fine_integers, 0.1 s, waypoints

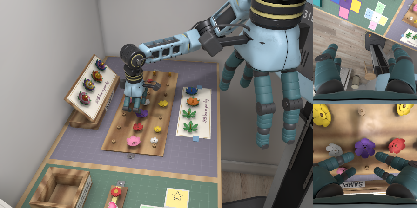R 450 -309 34, 0 0 -100, 42 91 0, 37, tips 19 -27 111, 19 27 111, -19 26 111, -19 -27 111. L 329 220 441, 0 0 -100, 0 -100 0, 112, tips 19 66 131, 19 -66 131, -19 -66 131, -19 66 131. Base. Camera 534 523 715, -15 -77 -62, -98 20 -2
44976,-30881,3367,6798,30633,10,3723,1858,-2687,11117,1857,2656,11111,-1857,2645,11101,-1857,-2666,11097,32914,21994,44064,-31409,-1,17,11170,1859,6610,13104,1857,-6609,13104,-1857,-6609,13104,-1857,6613,13101,0,0,0

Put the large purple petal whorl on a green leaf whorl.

44974,-30881,3353,6741,30640,59,3737,1857,-2700,11196,1857,2677,11121,-1857,2674,11112,-1857,-2696,11108,32948,21944,44056,-31409,-1,16,11170,1859,6611,13104,1857,-6609,13104,-1857,-6609,13104,-1857,6614,13101,-23,7,0
